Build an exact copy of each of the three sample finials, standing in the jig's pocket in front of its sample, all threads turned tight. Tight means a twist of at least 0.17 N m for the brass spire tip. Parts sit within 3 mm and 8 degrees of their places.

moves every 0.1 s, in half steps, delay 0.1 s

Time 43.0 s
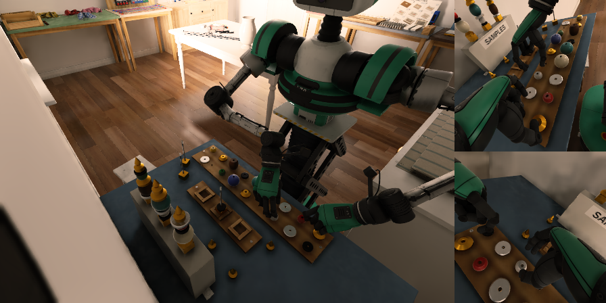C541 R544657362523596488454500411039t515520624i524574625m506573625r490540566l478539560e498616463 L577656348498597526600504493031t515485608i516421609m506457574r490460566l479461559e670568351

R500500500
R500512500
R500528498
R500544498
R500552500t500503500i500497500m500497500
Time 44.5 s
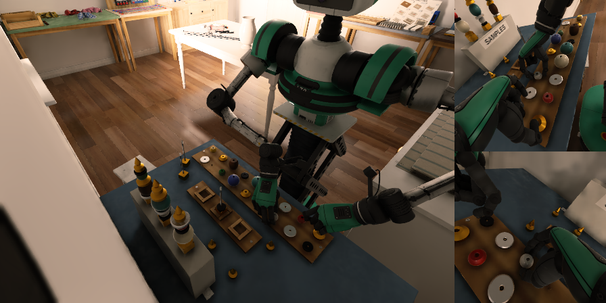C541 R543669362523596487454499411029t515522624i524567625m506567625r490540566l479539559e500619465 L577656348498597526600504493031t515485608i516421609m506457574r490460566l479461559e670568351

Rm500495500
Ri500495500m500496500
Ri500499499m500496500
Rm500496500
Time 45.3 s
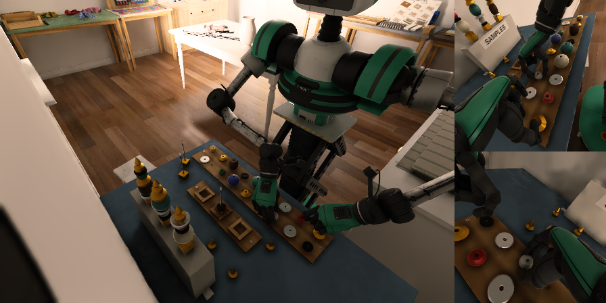C541 R543669362523596488454499411024t515522624i524562625m506561625r490540566l479539559e500619465 L577656348498597526600504493031t515485608i516421609m506457574r490460566l479461559e670568351

Rt501514497i499492498l501500497
Rt500509499i499494499m500496499r500500497
Rr500500497l501501498
Rt501510498i499494498m499496499l500500498
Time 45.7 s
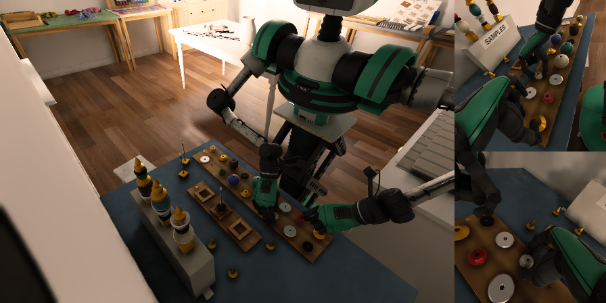C541 R543669362523596488454500411022t515524624i524561626m507561624r490540562l479539556e500619465 L577656348498597526600504493031t515485608i516421609m506457574r490460566l479461559e670568351

Rt501512497i499493497m499495498r500500497l500500498
Rt501513497m499494498l500500498
Rt501514497i498492498m500494498r500501497l500501498
R500494500t501512497i498493498m500495498l500501498
R500480500t501513497i498492498r500501498l500501498
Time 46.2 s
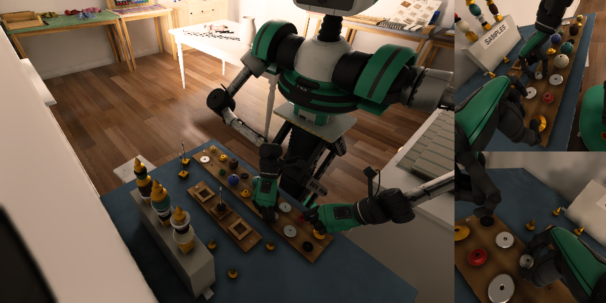C541 R543669362523596488454500411022t515524624i524561625m506560625r490540558l479540553e500619465 L577656348498597526600504493031t515485608i516421609m506457574r490460566l479461559e670568351

R494458501500502500500t501511498i499493498r500501498
R484434503500504500500t501509498i499494498m500496499l500501499
R467420508500510500500r499501499l500501499
R443416513500514502500t501510498r499502499e465466511
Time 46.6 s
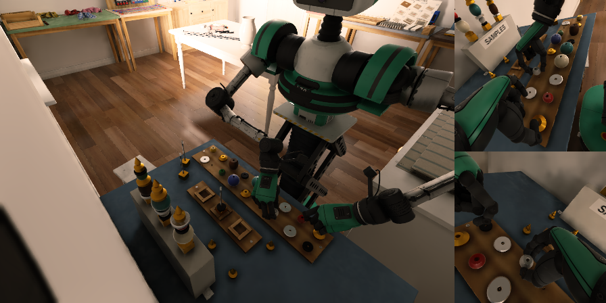C541 R542659363523596487453500412022t515524624i524561625m506560625r490541556l478541551e497616465 L577656348498597526600504493031t515485608i516421609m506457574r490460566l479461559e670568351

R424422519502518500500t501512497i499493498m500496498
R412426521502522500500t501513497m500495498
R408432522502524500500t501514497i499492498
R407438522500524500500
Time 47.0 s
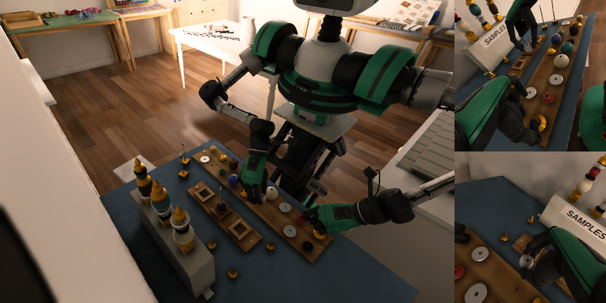C541 R526644366521597484441500419022t515524624i524561625m506560625r490543556l478542551e490610470 L577656348498597526600504493031t515485608i516421609m506457574r490460566l479461559e670568351

R403444523500522500500
R401450525500522502500t501511498i499493498m500496498e472466536
R405460523502520502500t501509499i499494498m500497499
R416474520502516500500t501509498
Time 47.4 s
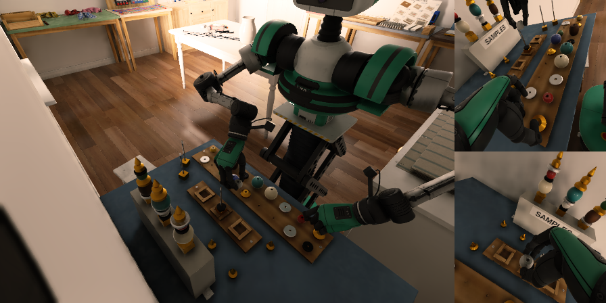C541 R507633371518597481429499430022t514523624i524561626m506560625r490543556l478542551e485603477 L577656348498597526600504493031t515485608i516421609m506457574r490460566l479461559e670568351

R434490515500510500500
R457504510500506500500i499495498
R479512506500504500500
R490512502
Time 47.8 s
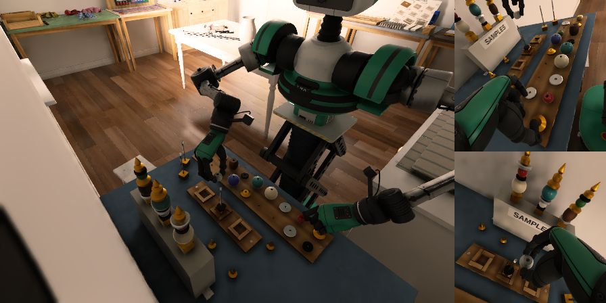C541 R495631374517597480424500434022t514523624i524561625m506561625r490543556l478542551e484602481 L577656348498597526600504493031t515485608i516421609m506457574r490460566l479461559e670568351

R498508500500502502500
hold
hold
hold
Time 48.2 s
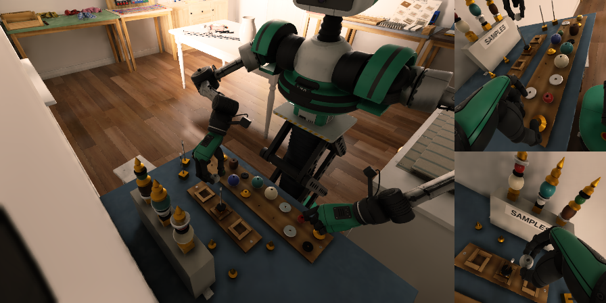C541 R494633374516597480424500435022t514523624i524561625m506561625r490543556l478542551e484603481 L577656348498597526600504493031t515485608i516421609m506457574r490460566l479461559e670568351

R507502493
R513504485
R518506478
R518506476
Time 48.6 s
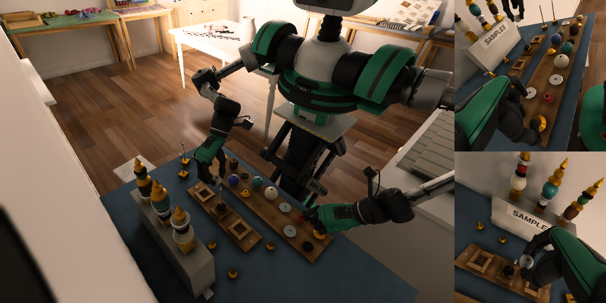C541 R497633372516597480424500435022t514523624i524561625m506561625r490543556l478542551e485604479 L577656348498597526600504493031t515485608i516421609m506457574r490460566l479461559e670568351

R513506483
R508506490
R504508497
R502510500
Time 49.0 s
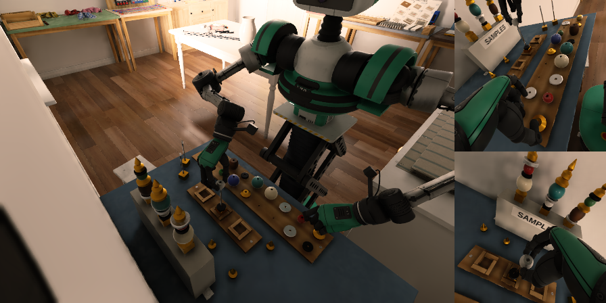C541 R498635369516597480424500435022t514523624i524561625m506561625r490543556l478542551e486605476 L577656348498597526600504493031t515485608i516421609m506457574r490460566l479461559e670568351

R500510500
R500508500t502510498i499494498
hold
hold
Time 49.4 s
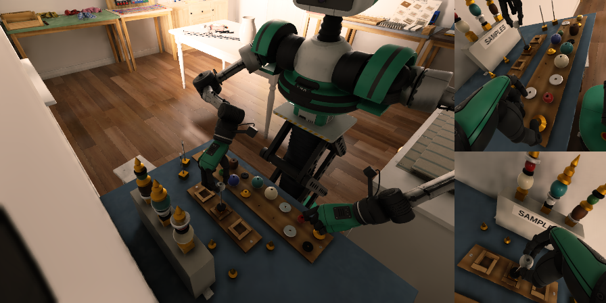C541 R498637369516597480424500435022t515523624i524561625m506561625r490543556l478542551e486605476 L577656348498597526600504493031t515485608i516421609m506457574r490460566l479461559e670568351

hold
hold
R500508500
R500522500
R500542502e503510507
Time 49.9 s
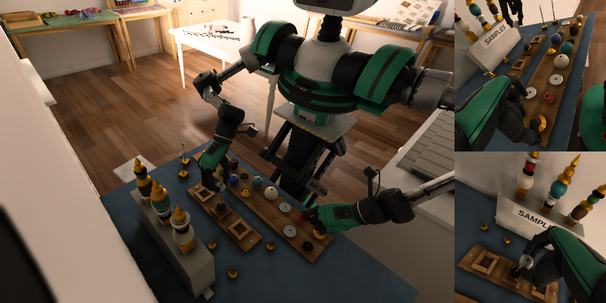C541 R498638369516597480424500435022t515523624i524561625m506560625r490543556l478542551e487606476 L577656348498597526600504493031t515485608i516421609m506457574r490460566l479461559e670568351

R500556500e506514509
R500566502e510518508
R502566500
R502562500
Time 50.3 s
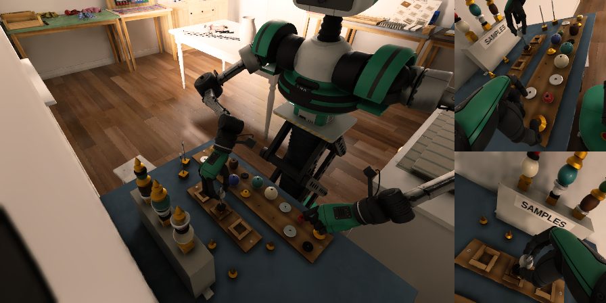C541 R498649369516597481424500435022t515523624i524561625m506560625r490543556l478542551e488609478 L577656348498597526600504493031t515485608i516421609m506457574r490460566l479461559e670568351

R500554500t501507499i499496499
R500540502t500502500i500499500m500499500
R500526502t500499500i500501500m500501500
Rt500499500i500501500m500502500
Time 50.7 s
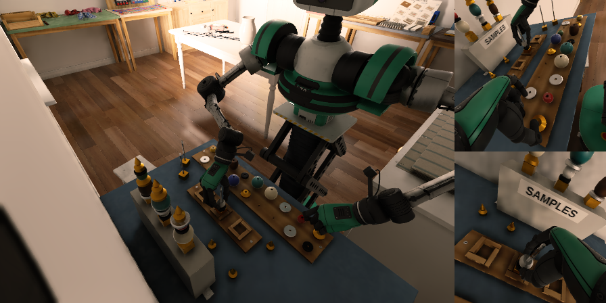C541 R498659369516597481424500435024t515522624i524561625m506561625r490543556l478542551e490613479 L577656348498597526600504493031t515485608i516421609m506457574r490460566l479461559e670568351

R500504500t500498500i500502500m500502500
Rt500498500i500502500m500503500
Rt500495500i500507500m500507500r500499501l500499501
Ri500510500m500511500r500499502
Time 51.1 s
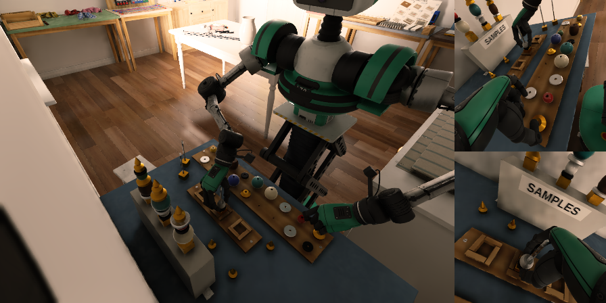C541 R499660369516597480424500435028t515520624i524564625m506564625r490543556l478542551e491613479 L577656348498597526600504493031t515485608i516421609m506457574r490460566l479461559e670568351

Rt500498500r500498506l501498505
Rt500502500r500499504l501499503
R500490500t501500500i500504500m500504500r500498504l501499506 L493502507
R500476500r500499505 L481506520
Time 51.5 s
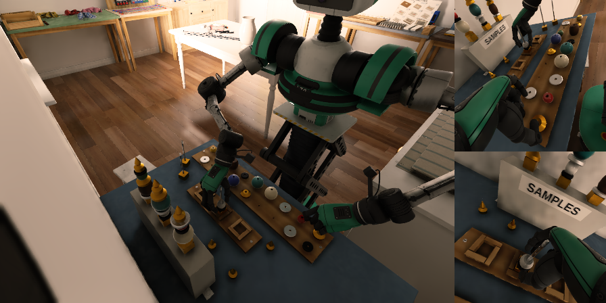C541 R499660369516597480424500435040t515518624i524573625m506574625r490541561l478540555e490613478 L577656348498597526600504493031t515485608i516421609m506457574r490460566l479461559e670568351

R490458512500496498500t500499500l500499504 L464512544
R478444535500490498500l500500502 L446518568
R462438558500486500500r500500502e466456566 L432520582
R452440577500482500500 L431520583500502500500
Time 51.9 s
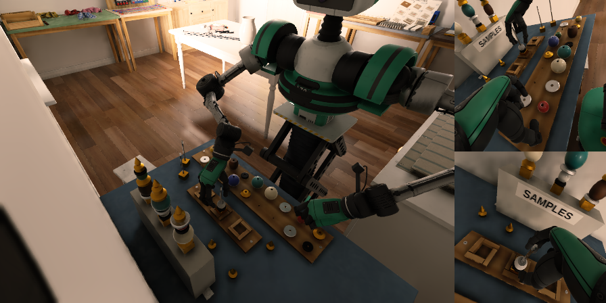C541 R496651373517597481426500432043t515517624i524576626m507576625r490540565l478539559e486608485 L569659358498597526600503493031t515485608i516421609m506457574r490460566l479461559e665575347

R444446588500480498500 L442516568
R441452593500478498500 L461510548500500500500
R441458593500476498500 L479506527
R441462593500474498500 L492502512
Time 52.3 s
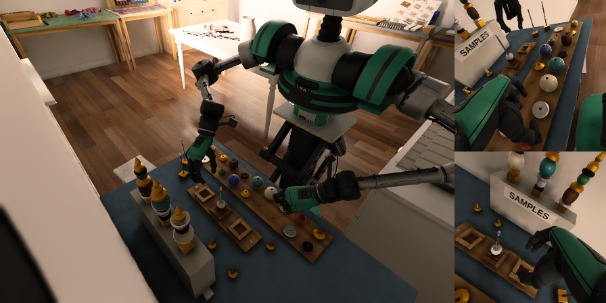C541 R485641391520597483437500423044t515517624i524576626m506576625r490540566l478539559e483597506 L558662370499596526600503493031t515485608i516421609m506457574r490460566l479461559e658584344

R439466595500476498500
R438468598500476498500 L500500500
R438474598500476498500
R438480598500478498500
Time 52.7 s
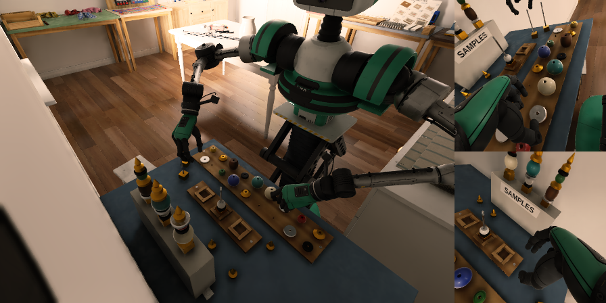C541 R473634410523596487451500413044t515517624i524576626m506576625r490540566l478539559e487586524 L557662371499597526600503493031t515485608i516421609m506457574r490460566l479461559e658584344

R440488591500482498500
R449498581500484498500
R461508561500488498500
R477518537
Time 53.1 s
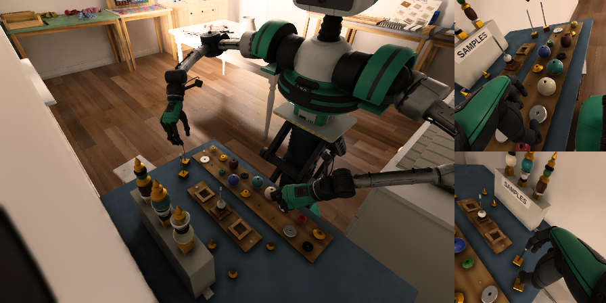C541 R462632428525596489462500408044t515517624i524576626m506576625r490540566l478539559e491579533 L557662371499597526600503493031t515485608i516421609m506457574r490460566l479461559e658584344

R489516516502496500500
R497510507
hold
R500500500
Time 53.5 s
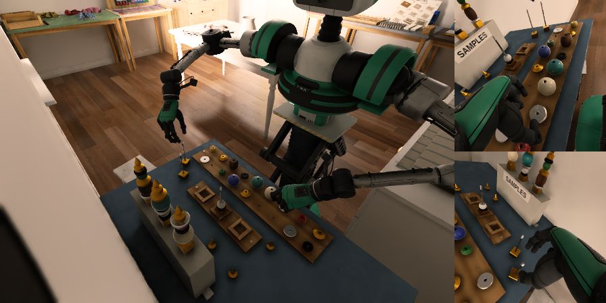C541 R460635431526596490464500407044t515517624i524576626m506576625r490540566l478539559e492579534 L557662371499597526600503493031t515485608i516421609m506457574r490460566l479461559e658584344

hold
L500502500
L500512502
L501528504
L501544504
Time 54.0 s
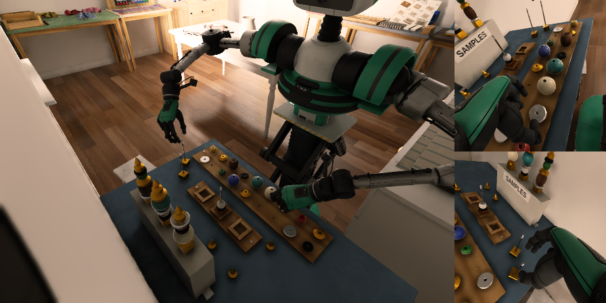C541 R460635431526596490464500407044t515517624i524576626m506576625r490540566l478539559e491579534 L557665371499597526600503493031t515485608i516421609m506457574r490460566l479461559e658586344

L500552502t501498498i501502499
L500544500t500498500i500502500
L500530500t500494499i501507498m500500498r500500498l500499498
L500514500t500499499i500500499m500499500r499500500l500499500
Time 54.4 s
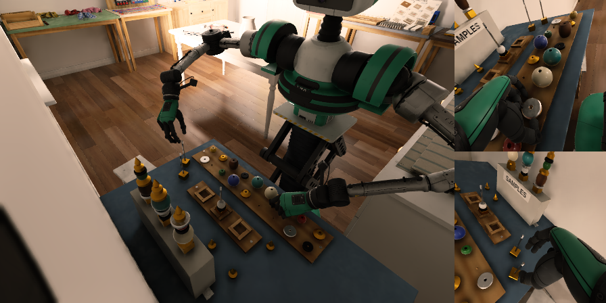C541 R460635431526596490464500407044t515517624i524576626m506576625r490540566l478539559e492579534 L557673372499596526600503493028t516483607i516424608m506457574r490460566l479461559e655590344

Lt501494498i501505498m500500499r500500499l500500499
Lt500500499i500498500m500500501r500500501l500500501
L500504502t500498500i500502501
Lt499501501i500504501
hold
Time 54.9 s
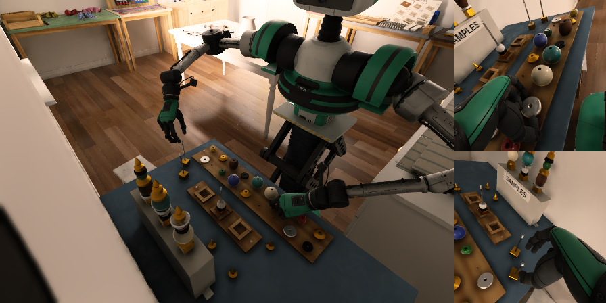C541 R460635431526596490464500407044t515517624i524576626m506576625r490540566l478539559e492579534 L557674371499597526600503493025t517481606i516427608m506456574r490460566l478461559e655590344

Li500501499
Lt500494499i501504498m500500499r500500499l501500499
Lt501489498i502509496m500500497r500500497l501500497
Lt501485496i502513495
Lt501486497m500500497r500500497
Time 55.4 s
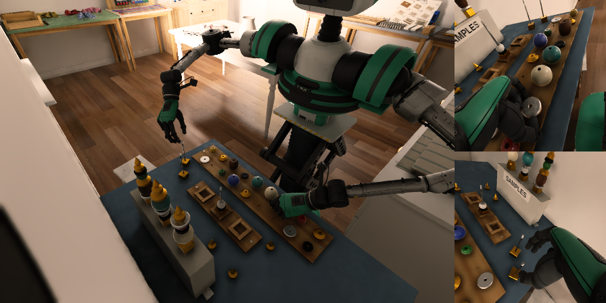C541 R460635431526596490464500407044t515517624i524576626m506576625r490540566l478539559e491579534 L558674371499597526600503493023t517480606i517429607m506456572r490460564l479460557e655590344

Lt501485496i502514495m500500497r500500497l500500498
Lm500500497l500500498
Lm500500497r500500497l500499498
Lm500500497r500500497l501499498
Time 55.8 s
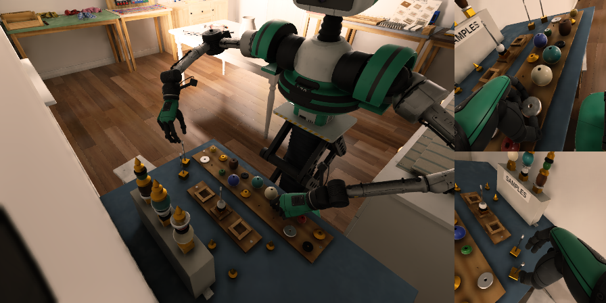C541 R460635431526596490464500407044t515517624i524576626m506576625r490540566l478539559e491579534 L558674371499597526600503493022t517480606i517428607m506456569r490460561l479460555e655590344

L500496500
L500482500m500500497r500499498l500499498
L487460498500492500500t501487496i502512496m500500497r500499498l500500498
L468438494500482500500t500491497i501508498l500500498
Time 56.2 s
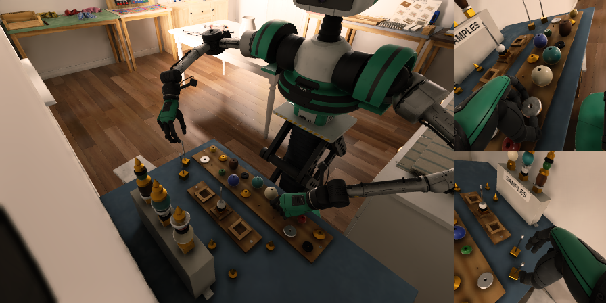C541 R460635431526596490464500407044t515517624i524576626m506576625r490540566l478539559e491579534 L557672371499597526600503493022t517480607i517429607m506456565r490459558l479459552e656589344

L445428490500472500500t500493497i501506498m500499498r500499498l500499499
L426430488500466500500i501507498
L418438487500462500500t500492498i501509497r499498499
L416444486500460500500t501490497i502511496
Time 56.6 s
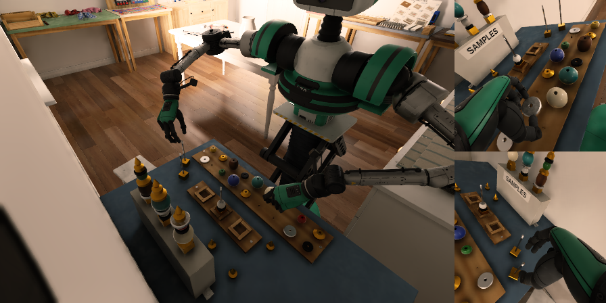C541 R460635431526596490464500407044t515517624i524576626m506576625r490540566l478539559e492579534 L546658369494597525599503513022t517479606i517428608m506455563r490458556l478458551e651592342

L416448486500460500500t501489497i502512495e437536488
L416452486500460500500t501487496i502513494e425538490
L414454486500460500500t501486496i502515494e415538494
L412456487500460500500e406540498
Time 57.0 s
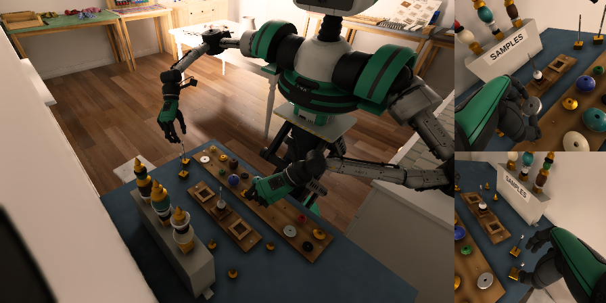C541 R460635431526596490464500407044t515517624i524576626m506576625r490540566l478539559e491579534 L528648366487596523592503540022t517479607i517428608m506455563r490457556l478458551e636599340

L412458487498462500500t501486495e403532503
L420464489498468500500
L435470492498476500500
L456480494500486500500
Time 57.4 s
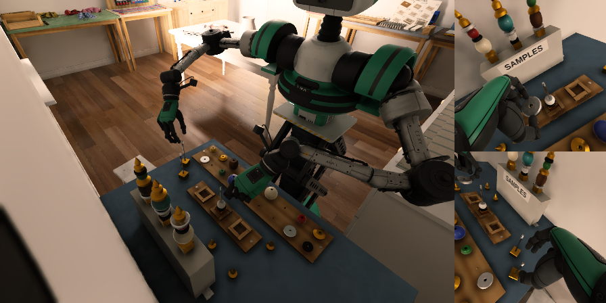C541 R460635431526596490464500407044t515517624i524576626m506576625r490540566l478539559e491579534 L511640363482596519579503561022t516479607i517428608m506455563r490457556l478458551e618604341

L473486495500492500500t501488496i502513495
L485492497t501489496i502511495
L493496497498498500500t501488496i502512495
L498498500t502486495i503514494
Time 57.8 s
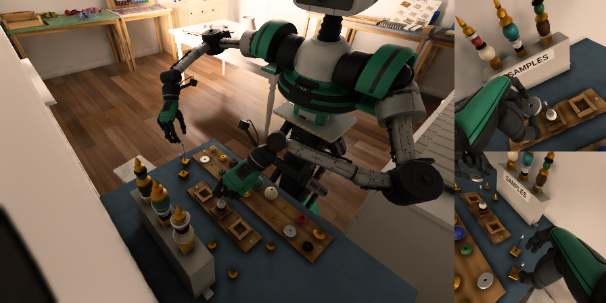C541 R460635431526596490464500407044t515517624i524576626m506576625r490540566l478539559e492579534 L506638362481596518576503565022t516479607i517428608m506455563r490457556l478458551e614605342

hold
L500500502
hold
L500500502
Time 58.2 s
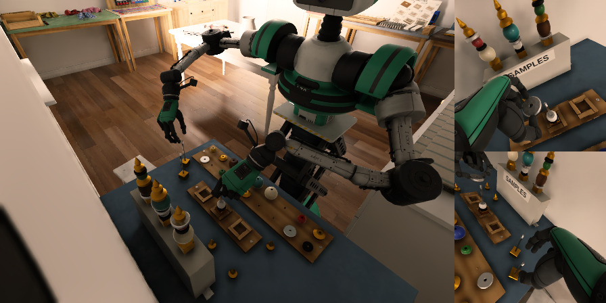C541 R460635431526596490464500407044t515517624i524576626m506576625r490540566l478539559e492579534 L506638362481597517576504565022t517479607i517428608m506455563r490457556l478458551e614605342

L493500507
L487502515
L481504520
L482504522
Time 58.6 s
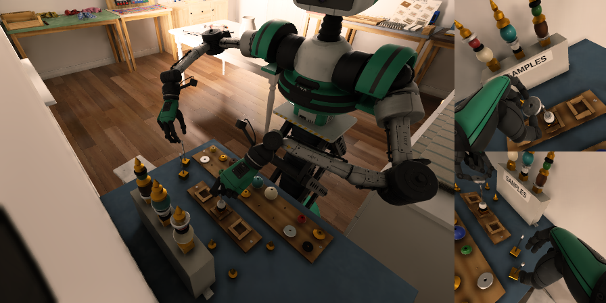C541 R460635431526596490464500407044t515517624i524576626m506576625r490540566l478539559e492579534 L503639365481597518576503565022t517479607i517428608m506455563r490457556l478458551e611606343

L487504517
L494504509
L498506502
L500506502
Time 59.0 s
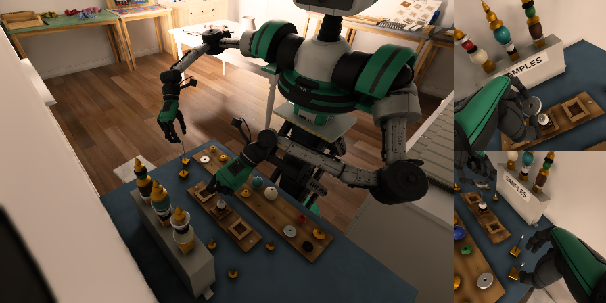C541 R460635431526596490464500407044t515517624i524576626m506576625r490540566l478539559e491579534 L501640367481597517576504565022t517479607i517428608m506455563r490457556l478458551e608607344

L500508500
L500508500
L500508500
L500506500
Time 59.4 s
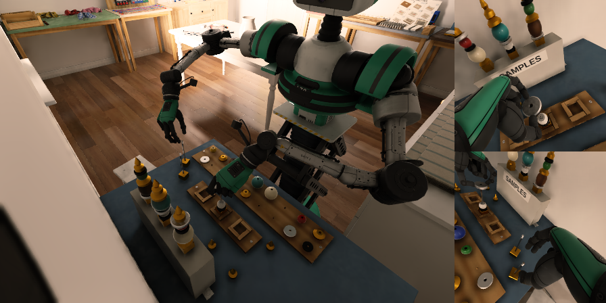C541 R460635431526596490464500407044t515517624i524576626m506576625r490540566l478539559e492579534 L501641367481597517576504565022t517479607i517428608m506455563r490457556l478458551e609608344

L500504500
hold
hold
hold
L500508500t502491497i501510496m500499499r500499499l500500499
